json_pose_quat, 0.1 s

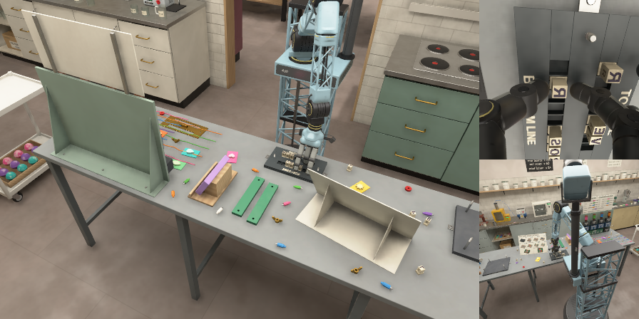R 537 237 43, 8 0 -100, 100 4 8, 23, tips 0 -24 175, 30 94 176, 0 23 177, -30 95 177. Base. Camera 1829 562 1192, -66 -36 -66, -47 88 -1
{"arm": {"position": [0.537, 0.237, 0.043], "rotation": [0.031, 0.694, 0.719, 0.029], "gripper": 0.023, "thumb": [0.000, -0.024, 0.175], "index": [0.030, 0.094, 0.176], "middle": [0.000, 0.023, 0.177], "ring": [-0.030, 0.095, 0.177]}, "base": [0.000, 0.000, 0.000]}

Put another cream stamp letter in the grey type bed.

{"arm": {"position": [0.536, 0.237, 0.053], "gripper": 0.027, "thumb": [0.000, -0.028, 0.177], "middle": [0.000, 0.022, 0.177]}}
